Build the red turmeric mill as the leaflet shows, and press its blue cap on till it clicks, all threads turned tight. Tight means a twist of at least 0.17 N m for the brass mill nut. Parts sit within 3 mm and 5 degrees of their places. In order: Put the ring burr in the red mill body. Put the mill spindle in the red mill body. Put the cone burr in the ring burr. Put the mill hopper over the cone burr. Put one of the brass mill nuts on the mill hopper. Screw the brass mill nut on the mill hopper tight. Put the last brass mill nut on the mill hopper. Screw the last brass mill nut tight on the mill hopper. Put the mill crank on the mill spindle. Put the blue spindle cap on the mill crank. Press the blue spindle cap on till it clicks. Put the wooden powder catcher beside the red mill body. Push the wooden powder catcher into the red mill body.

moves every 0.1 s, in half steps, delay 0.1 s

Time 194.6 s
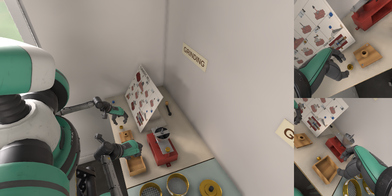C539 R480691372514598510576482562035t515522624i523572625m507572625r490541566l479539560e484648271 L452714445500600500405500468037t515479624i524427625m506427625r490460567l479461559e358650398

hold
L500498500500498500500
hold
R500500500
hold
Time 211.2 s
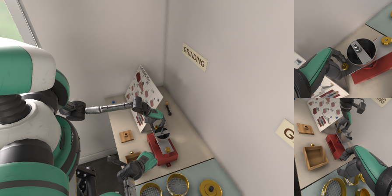C539 R495691356509598515551483584035t515522624i523572625m507572625r490541566l479539560e492630245 L511696420499600501405499468029t515475624i524432626m507432626r490459566l479461559e404657416

L500502500
hold
hold
hold
L495500509517500505500
L488502516532500511500
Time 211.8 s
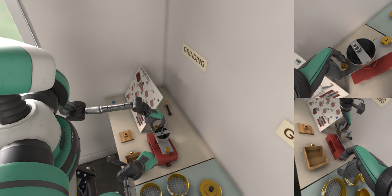C539 R495691356509598515551483584035t515522624i523572625m507572625r490541566l479539560e492630245 L511696420498600502405499468029t515475624i524432626m507432626r490459566l479461559e405657416

L473502510530500510500
L464500500515500506500
L477500485496500501500
L500502474481498495500i499508499
L506502461474500492500i499513498
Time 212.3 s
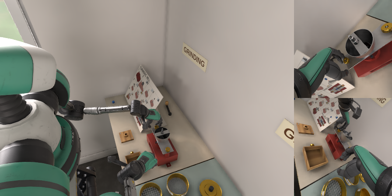C539 R496691356509598515551483584035t515522624i523572625m507572625r490541566l479539560e492630245 L506696422493598517405499468034t515475624i524421627m507432626r490459566l479461559e402657416

L507500456474500492500i499515497
L534502474481502497500i499514497
L561502503492502499500m500511497
L546498525509502503500i500498501m500508497
L509500533519500505500i500495501m500502499
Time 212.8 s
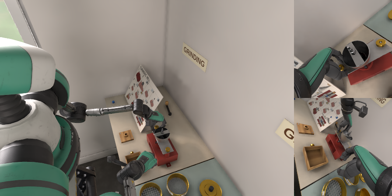C539 R495691356510598515551483584035t515522624i523572625m507572625r490541566l479539560e491630245 L515696417498600502405499468026t515475624i523437624m506432625r490459566l479461559e410657414

L490502540526500508500i500495501m500499500
L486500543526500508500t495496500m500498501
L459498525517500505500t491493500e469492519
L437498496t491488498e438496516
L455502471491500497500t498495499
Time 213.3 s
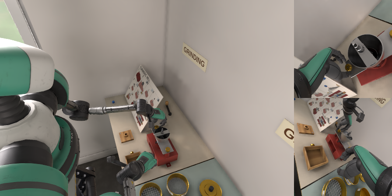C539 R495691356509598515551483584035t515522624i523572625m507572625r490541566l479539560e492630245 L512696424492598518405499467032t516478625i523432625m506431625r490459566l479461559e408656416

L493500465481500493500t501500500
L507500454472500492500i501509499
L509500454474502492500i501512499
L536502474481502495500i500513499m501505499
L561502505494502499500i499505500m501512498
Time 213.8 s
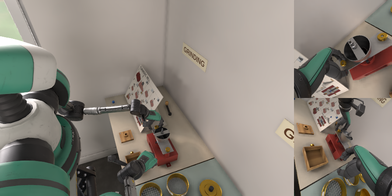C539 R496691356509599514551483584035t515522624i523572625m507572625r490541566l479539560e492630246 L508696417498600504406499467034t514475625i524430626m506422627r490459566l479461559e402657415

L545498527509500503500i500499500m500507498
L507500533519500507500i500497500m500501500
L490500540524500508500i500497500
L486500543526500508500m500498500
L461500524t491494499
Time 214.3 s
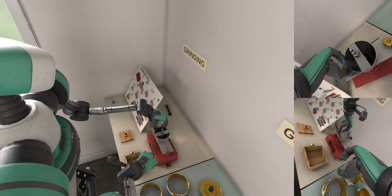C539 R495691356509598515551483584035t515522624i523572625m507572625r490541566l479539560e491630245 L514697421493599513405498468036t523483626i524432625m507432625r490459566l479461559e410656416

L437500496t490488498
L454500475491500497500t497495499
L493498465481500493500t501500500
L507500456474502492500i500510498
L509500454475502494500i500513498
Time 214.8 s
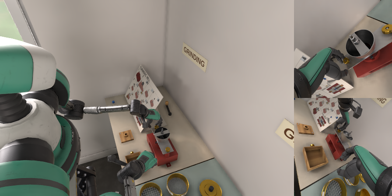C539 R495691357509599514551483584035t515522624i523572625m507572625r490541566l479539560e492630246 L507696421495599513406499467032t513474624i524422627m507431625r490459566l479461559e402657417

L534502474481502497500i499512498m500505499
L561502505494500499500i499505499m500512498
L545500527509500503500i500499501m500508499
L509500533519500505500i500497501m500501500
L490500538526500508500
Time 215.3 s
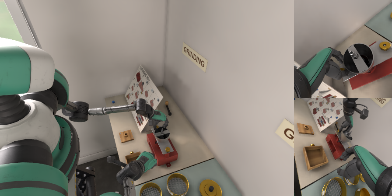C539 R495691356509598515551483584035t515522624i523572625m507572625r490541566l479539560e491630245 L516697418497600503405498468027t516476625i523435625m506433625r490459566l479461559e410657414

L486500543526500508500t494498499i500498500m500498500
L461498524517500505500t491494499
L437498498506500501500t490489498
L453502473491500497500t497495499e450500506
L493500465481500493500t501499500
